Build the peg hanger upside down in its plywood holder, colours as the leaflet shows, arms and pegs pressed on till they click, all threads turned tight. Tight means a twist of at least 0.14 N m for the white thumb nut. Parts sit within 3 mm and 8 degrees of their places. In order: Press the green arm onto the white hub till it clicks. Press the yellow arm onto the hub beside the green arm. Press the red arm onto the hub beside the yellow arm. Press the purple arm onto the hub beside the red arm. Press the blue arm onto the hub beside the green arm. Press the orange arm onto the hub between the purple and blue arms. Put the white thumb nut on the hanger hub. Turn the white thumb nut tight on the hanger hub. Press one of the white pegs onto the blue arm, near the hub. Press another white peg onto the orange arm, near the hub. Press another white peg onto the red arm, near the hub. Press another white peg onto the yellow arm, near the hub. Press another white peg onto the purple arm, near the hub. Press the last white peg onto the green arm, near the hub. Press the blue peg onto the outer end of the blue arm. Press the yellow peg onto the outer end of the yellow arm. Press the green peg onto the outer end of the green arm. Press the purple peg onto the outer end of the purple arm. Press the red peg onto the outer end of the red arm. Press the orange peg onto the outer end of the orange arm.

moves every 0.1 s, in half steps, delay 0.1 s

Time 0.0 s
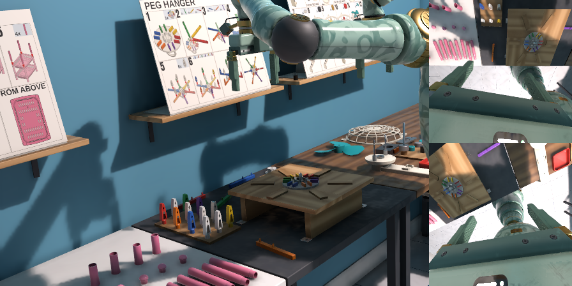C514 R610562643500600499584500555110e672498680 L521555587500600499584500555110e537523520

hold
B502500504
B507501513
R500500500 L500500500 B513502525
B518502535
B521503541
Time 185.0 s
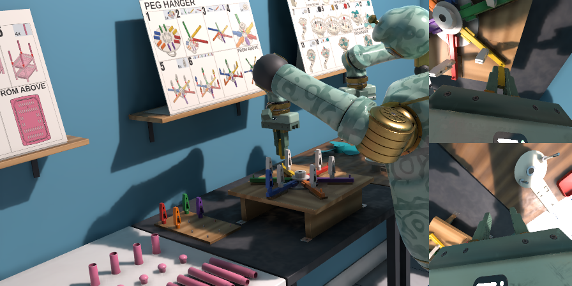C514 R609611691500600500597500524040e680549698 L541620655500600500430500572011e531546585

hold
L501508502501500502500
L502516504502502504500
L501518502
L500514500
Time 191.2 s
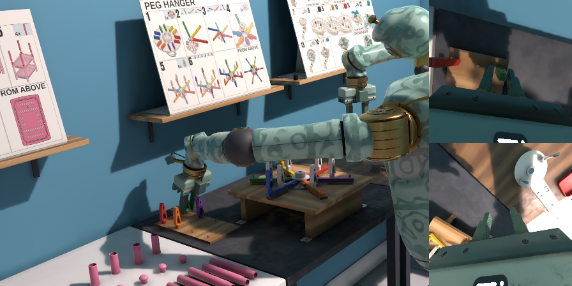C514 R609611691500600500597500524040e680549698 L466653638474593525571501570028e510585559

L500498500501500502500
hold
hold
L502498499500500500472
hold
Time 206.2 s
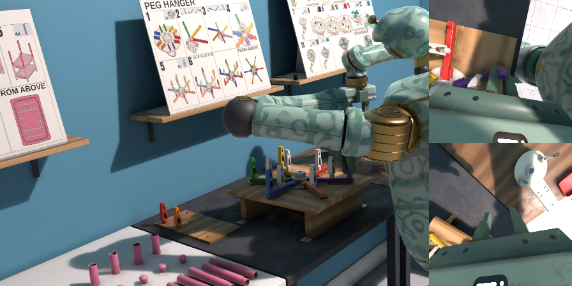C514 R609611691500600500597500524040e680549698 L584624614526593525569500427011e510567559

L497500499500500500517
hold
L500498500
hold
L502496499
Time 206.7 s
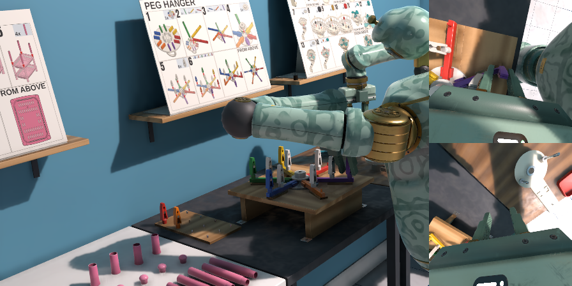C514 R609611691500600500597500524040e680549698 L584624614527593525569500427028e510567558

L498484496
L496468491498500501500
L486462478496500500500
L474460463493502499500
L458456451490504498500
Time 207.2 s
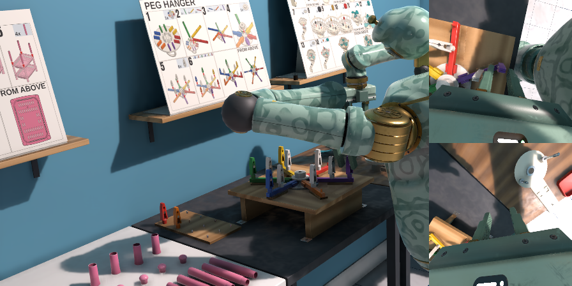C514 R609611691500600500597500524040e680549698 L581618611526594523569498427028e509562551

L446452443488504498500
L431452444488502498500
L421456451488500498500
L409468473491494499500
L400484500496484500500
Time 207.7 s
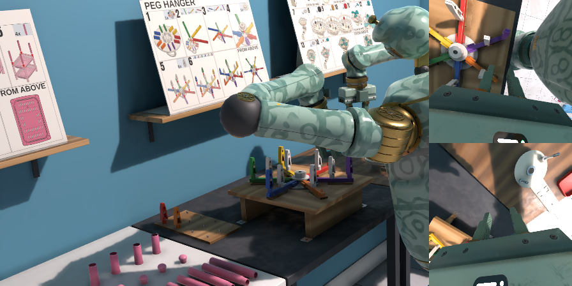C514 R609611691500600500597500524040e680549698 L563605597528595515568491427028e510561526

L399500523499468503500
L399512538502456506500
L398518541503452507500e501506491
L395520540502450506500
L394520531502448506500
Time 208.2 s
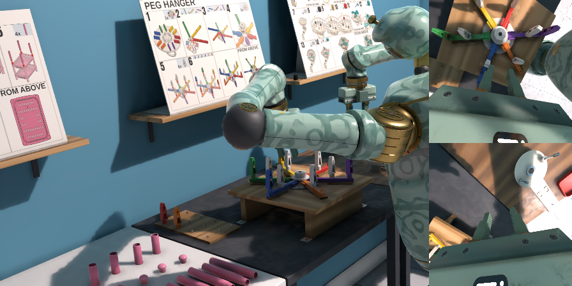C514 R609611691500600500597500524040e680549698 L535607605519595523589493455028e510564521

L393522523502446506500
L392526517500446506500
L393530514500446506500
L394534516500446506500
L394538516502446506500
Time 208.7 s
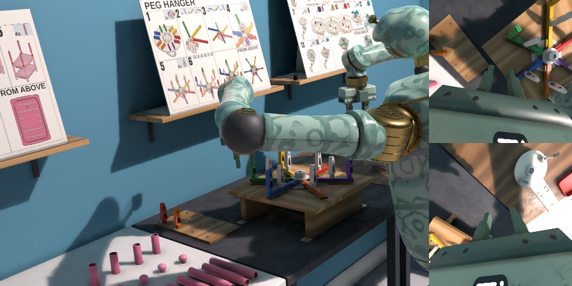C514 R609611691500600500597500524040e680549698 L506614611502596529600497502028e509568522

L397542517502446506500
L398546516502446506500
L398546516502448506500
L398544516502448506500e494506544
L398542516504452505500
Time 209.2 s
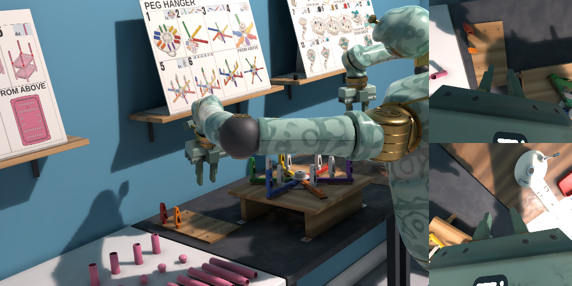C514 R609611691500600500597500524040e680549698 L478626615485595527587500549028e507571532

L402538515503460503500
L420536510503474503500
L440528508502488504500
L469514504
L490504502501498502500
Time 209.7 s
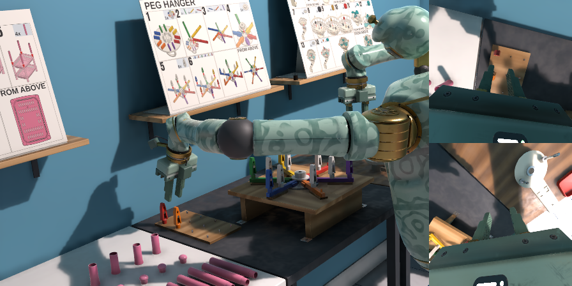C514 R609611691500600500597500524040e680549698 L457635618477594524572500569028e507575542

hold
hold
L491506504
L479514507
L479536511501500502500
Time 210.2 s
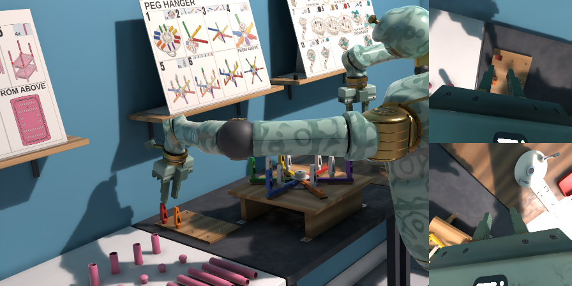C514 R609611691500600500597500524040e680549698 L455636619476594524572500570028e507577545

L486556512
L490562513501502502500
L489556511502502504500
L492542508
L495526504
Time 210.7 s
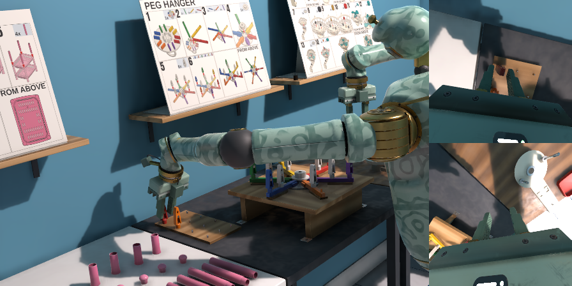C514 R609611691500600500597500524040e680549698 L451651622475594525572501569028e508585551

L499512503501500502500
hold
L501498497
hold
L500498500500500500472
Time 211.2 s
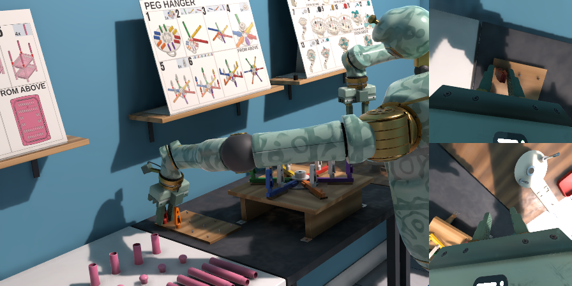C514 R609611691500600500597500524040e680549698 L451653622475593526572501569028e508586552

hold
L502500499
hold
L502496499
L506482500
L517466504
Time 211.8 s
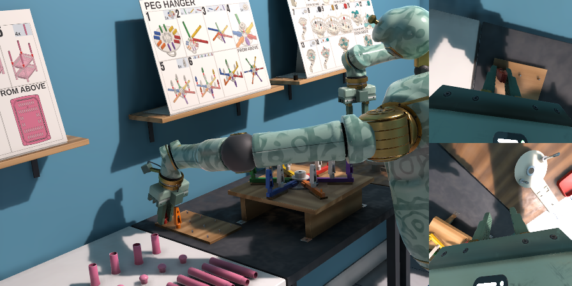C514 R609611691500600500597500524040e680549698 L451652623474593525572501569018e508585551

L545454514501500502500e494464481
L573450524
L590448528
L595450530
L597450531497502499500
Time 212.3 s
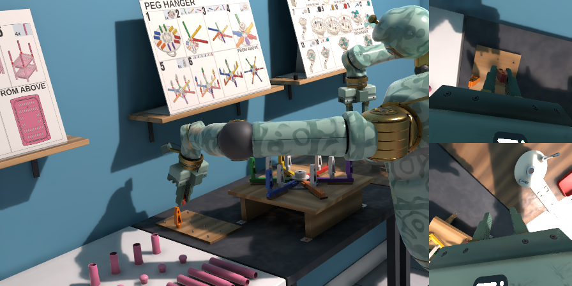C514 R609611691500600500597500524040e680549698 L470639629473593526572501569018e507575546

L598450533
L599450534e507460521
L598450533500500500500e509454522
L600450532
L599450530
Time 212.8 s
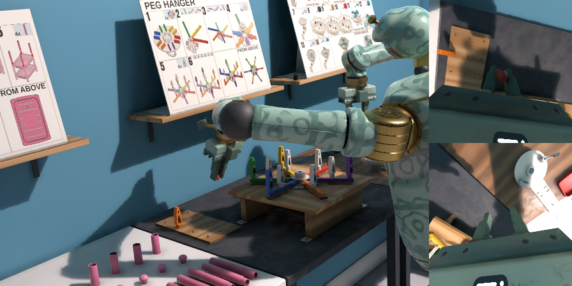C514 R609611691500600500597500524040e680549698 L496625638473593526573502569018e509564551

L601450529
L601452529500502500500
L602456527
L603458524
L605464523
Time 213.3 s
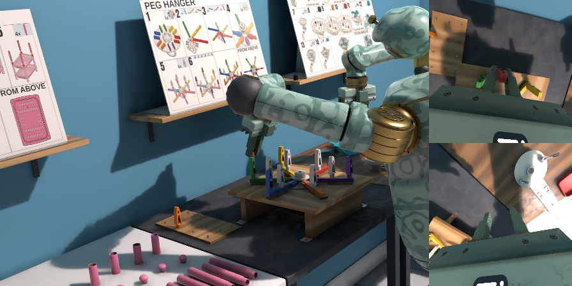C514 R609611691500600500597500524040e680549698 L524613646473593526573502568018e515552563

L607470522
L608480520499500498500
L609492517
L609508513499500498500
L607522507499500498500
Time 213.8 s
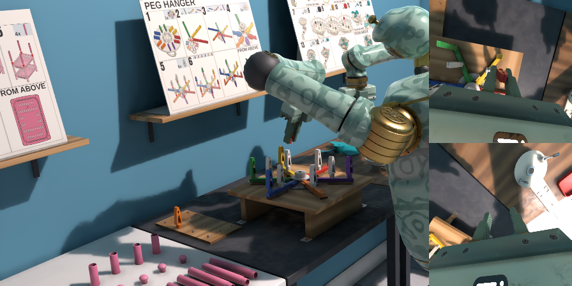C514 R609611691500600500597500524040e680549698 L553609651474593526573502569018e528542578

L602538494498500496500
L593546483500500496500
L570544475
L547538472
L523522482499500498500
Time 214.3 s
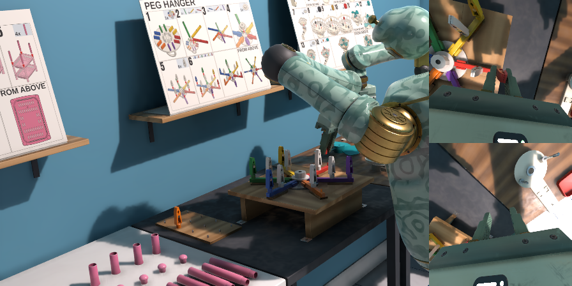C514 R609611691500600500597500524040e680549698 L575621647476594525573500569018e538541588

L506506493
hold
hold
L497504499503498501500
L493510499503498503500
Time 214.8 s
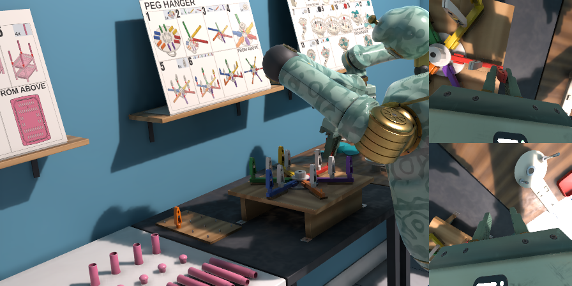C514 R609611691500600500597500524040e680549698 L576622646476594525572500569018e538542589

L494510500
L498508501
L500510500
L502514499
L501516497
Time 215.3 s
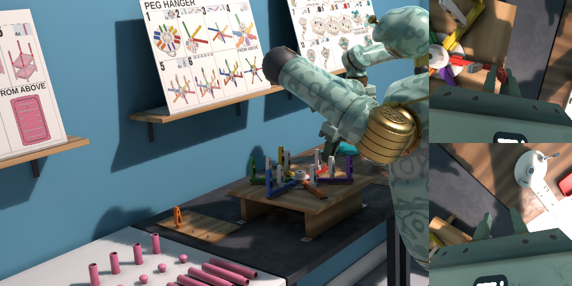C514 R609611691500600500597500524040e680549698 L575625646475593526572500569018e537544590

L499516498
L499520498
L499522498
L500516500
L499504498
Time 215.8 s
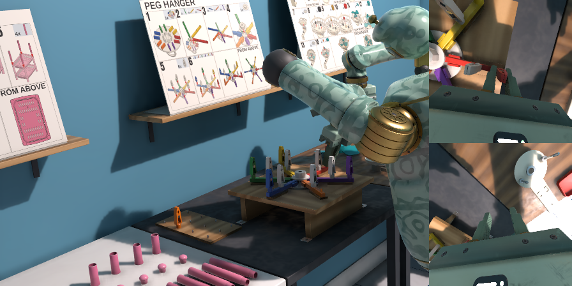C514 R609611691500600500597500524040e680549698 L575628646475593527572500569018e537545591

L499496498499500498500
L499488498
L502488499
L502492499
hold
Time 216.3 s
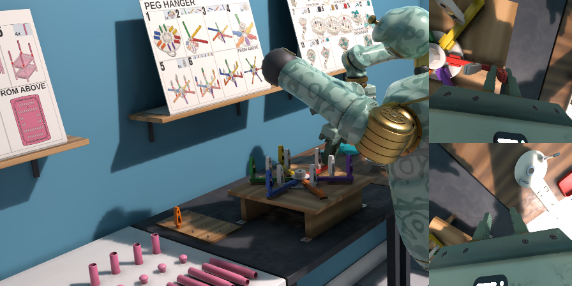C514 R609611691500600500597500524040e680549698 L575626646476593526572499570018e537544590

hold
L500504500
L500508500
L502506499
hold
hold
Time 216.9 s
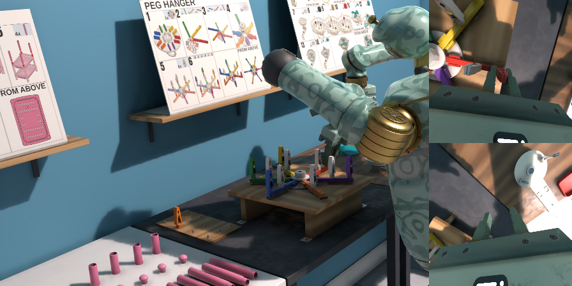C514 R609611691500600500597500524040e680549698 L575627646475593526572499569018e537545590

hold
L500500500500500500510
hold
hold
hold
L503490497
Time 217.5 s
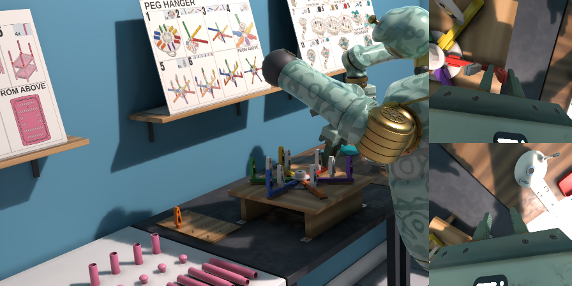C514 R609611691500600500597500524040e680549698 L575628646476593526572499569028e537545590

L504474494
L513462484497500497500
L524458470492502492500
L529454451488502488500
L529448434485504485500
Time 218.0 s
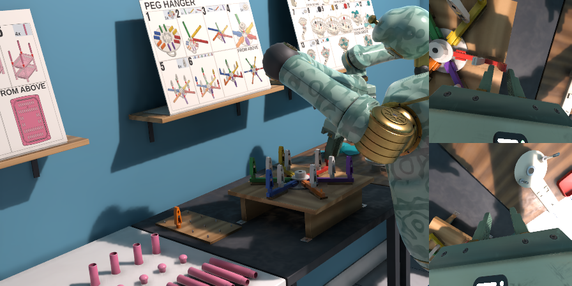C514 R609611691500600500597500524040e680549698 L579619642479595523572499569028e537538585

L504454431485504485500e465486447
L465470443488502486500
L429490460490502491500
L403504476494502496500
L393514482
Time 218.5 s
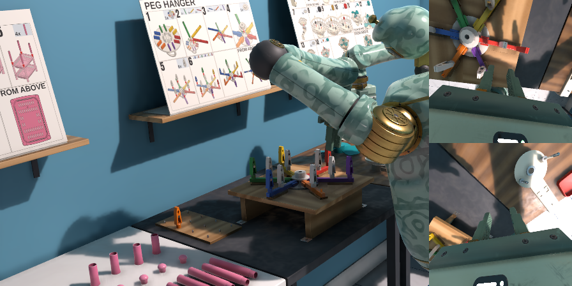C514 R609611691500600500597500524040e680549698 L571611628491599514574498567028e524540568

L389518484498500501500
L389520479
L390520475
L392520469498500501500
L394522464496500502500
